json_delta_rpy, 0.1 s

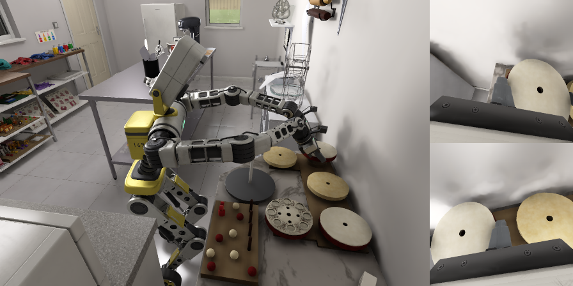R 713 -102 86, 68 -12 -72, -16 -99 1, 0. L 737 58 87, 68 -10 -72, -14 -99 0, 0. Base. Camera 257 -912 676, -1 85 -53, 100 0 0

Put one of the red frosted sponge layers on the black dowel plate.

{"left": {"grip": 0.01}}
